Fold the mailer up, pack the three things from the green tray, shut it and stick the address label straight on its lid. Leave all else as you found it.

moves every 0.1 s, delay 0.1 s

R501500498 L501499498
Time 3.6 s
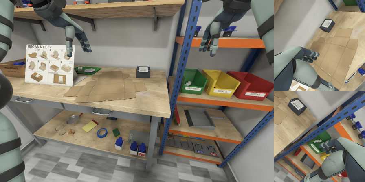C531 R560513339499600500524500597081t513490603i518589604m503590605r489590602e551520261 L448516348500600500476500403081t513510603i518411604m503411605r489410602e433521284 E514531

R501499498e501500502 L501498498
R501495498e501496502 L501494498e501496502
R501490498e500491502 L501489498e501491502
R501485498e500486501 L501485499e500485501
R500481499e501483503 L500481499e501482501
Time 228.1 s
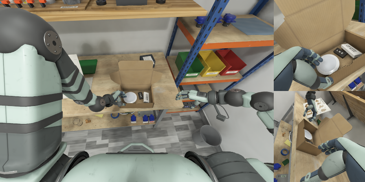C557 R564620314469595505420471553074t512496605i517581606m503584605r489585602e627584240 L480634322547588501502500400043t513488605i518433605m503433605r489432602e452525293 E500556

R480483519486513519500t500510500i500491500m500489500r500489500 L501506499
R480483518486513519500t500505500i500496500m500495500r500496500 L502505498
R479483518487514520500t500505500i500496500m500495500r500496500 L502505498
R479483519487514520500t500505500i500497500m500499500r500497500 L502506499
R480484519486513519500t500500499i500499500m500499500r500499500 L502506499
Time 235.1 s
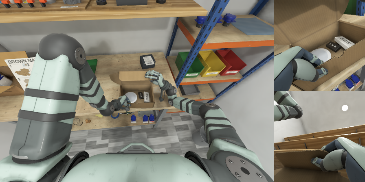C556 R516610349405493529502401484000t515536604i518546606m502546607r488546604e584613294 L487648323547588501501500400000t513467604i518457606m504457604r489457602e456538302 E500556

R499510501503499499500i498481491r503487494
L499500500
hold
Rt505528484
hold
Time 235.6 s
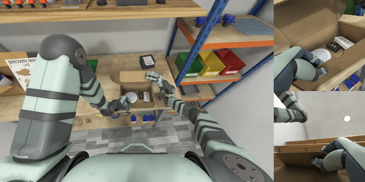C556 R516612350405491529501404473000t514536604i517545606m502546607r488547604e577619293 L487648323547588501501501400000t513467604i518457606m503457604r489457602e456539303 E500556

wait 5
Li497518491m501505498r501507497
hold
hold
Rt503515494i499491497m502493497r502493497 Lt501485494i498510496m500503499r501503498
Rt500501500i500499500m500499500r500499500 Lt500499500i499500500m499500500r501500500
Rt500499500i500501500m499500500r500501500 Lt500501500i500499500m500499500r500499500
Rm499500500 Lr500499500
Rt500499499i500500499m500500499r500500499 Lt500500499i501499499m500499499
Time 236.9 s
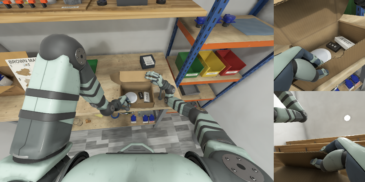C556 R516612350405491529501403474001t514534604i517547607m501549607r488550605e577619293 L487648323547588501501500400001t513469605i518456606m503455605r489456603e456539303 E500556

Ri500502500m501500499r500500499 Lt500500499m500499499r500499500
Rt500495500i500505499m500504499r500504499 Lt500504500i500495500m500495500r500495500
Rt500492501i500510498m501508499r501507499 Lt500508500i500490500m500491501r500490500
Rt499489501i500512497m501510498r501508498 Lt499511500i500488500m500489501r500487500
Rt499488500i500515495m502511497r502508498 Lt499511500i499488500m500488500r501491499
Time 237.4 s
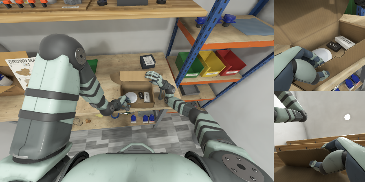C556 R516613350405492529501403475015t514528604i517556606m501555606r488556604e577619293 L487648323547588501502500400014t513475604i518449605m503449605r489449603e456539303 E500556

Rt499488500i500515495m502512497r501508499 Lt500511500i499489500m501489500r501489499
R500505499t500488500i500514496m503513497r501509500 Lt500509500i499490500m501490500r500490500
Rt500493500m502507500r500506500 Lr500492500
Ri501502500m500500502 Li500497500
Ri501497502m499496503 Lt500501500r500498500
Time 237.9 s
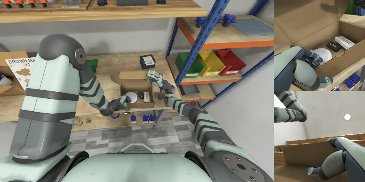C556 R516613350405492529501403475049t513512605i517576600m505572603r490567602e577619293 L487648323547588501502500400042t512488604i517434605m504434605r489434602e456539303 E500556

Ri501495503
R501503499497499500500i500495503m499498500 L500498500
R502501498493499499500i500495503e519492498 L498494500
R505496497486499499500i500495503e537482494 L495487500500499500500
R508487495478499499500i500495502e547473490 L492478498
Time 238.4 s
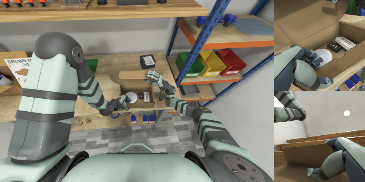C557 R516613349404495528501401483046t513512604i518572605m503568605r490568602e581617291 L487646322547588501502500400043t512489604i517433605m504433605r489433602e456537300 E500556

R512484492473499498500i499495501m500499500 L487474496500499498500
R515482491472499498500i499495500 L482474498500499495500
R517482493471499499500 L476478504501498489500
R518482495471499499500i500499499 L471482510502496482500
R519481498471500498500i500501499 L466485512503496477500
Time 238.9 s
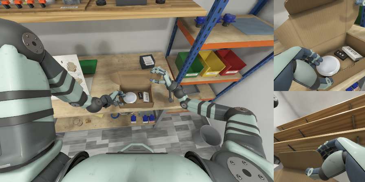C557 R524604347404510526499406535042t513512604i517565606m503567605r490568602e605600284 L477634324557582503506500400043t512489604i517433605m504433605r489433602e438529296 E500556

R520480501472500498500 L465485512504496475500
R521481503472499499500 L465485510504495474500
R521484504472500500500i500501500 L467485510503495474500
R521495507473501501500 L468486511503496475500
R520510511473502503500 L468487512503496475500
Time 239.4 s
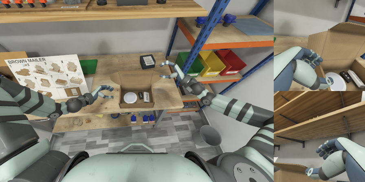C557 R537595349404523517499438579042t513512604i517567605m503567605r490568602e620583270 L460624331588546514515501401043t512489604i517433605m504433605r489433602e401545286 E500556

R518522514474504505500 L472488518502496478500
R517529514475505506500 L480488528502497484500
R516532514475505507500 L490488538501499491500
R515531513476505507500 L498489544
R507526511481504505500 L507492539
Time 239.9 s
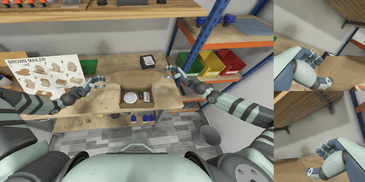C557 R546609357403519514511484598043t513512604i517567605m503567605r490568602e622581268 L449617346597517519520500402043t512489604i517433605m504433605r489433602e392556282 E500556

R494518507488503503500 L516496526
R482511504 L522501514
R475506503499500500500e491509515 L524503507
R476503502 L522503503
R482502501500500500500 L516503502
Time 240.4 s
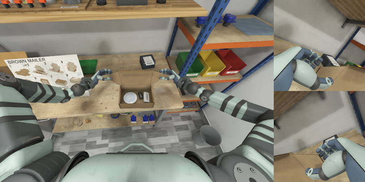C557 R539617361402517514514500599043t513512604i517567605m503567605r490568602e618584274 L459616358597517520520500402043t512489604i517433605m504433605r489433602e399557290 E500556

R490500500 L510502500
R496500498 L504500499
hold
hold
hold
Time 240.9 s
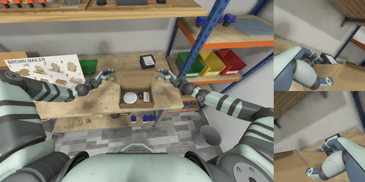C557 R536617361403517514514500599043t513512604i517567605m503567605r490568602e616585276 L462617358596518520520500402043t512489604i517433605m504433605r489433602e401558293 E500556

Le497503498
Le487509491
Le480515486
L499499498e480518485
Le482516484
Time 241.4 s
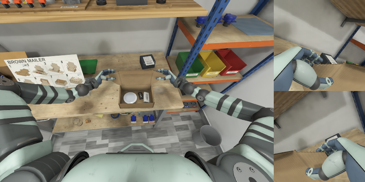C557 R536617361403517514514500599043t513512604i517567605m503567605r490568602e616585276 L462617358596517520520500402043t512489604i517433605m504433605r489433602e396562288 E500556

Le485518486
R500499500 Le487519487
L500499499e489518488
Le490518489
Re499499502 Le492518489
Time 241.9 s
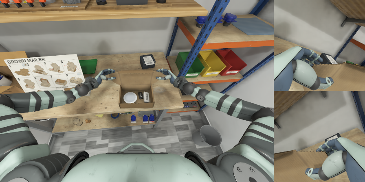C557 R536617361403517514514500599043t513512604i517567605m503567605r490568602e616585276 L462617359596517520520499402043t512489604i517433605m504433605r489433602e387571280 E500556

Le494517490
L500499499501500500500e495517491
Le497516493
L500499499e497516492
Le498515493
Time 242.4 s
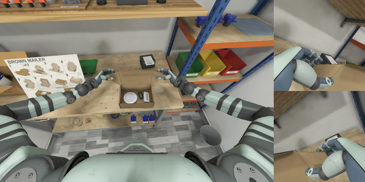C557 R536617361403517514514500599043t513512604i517567605m503567605r490568602e616585277 L462617359596517520520500402043t512489604i517433605m504433605r489433602e384580274 E500556

hold
hold
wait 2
Rt500503500i500497500m500497500r500497500 Lt500496500i500503500m500503500r500503500
Rt500505500i500495500m500495500r500495500 Lt500494500i500505500m500505500r500505500
Rr500495500 L500499498500499500500i500505500m500505500r500505500
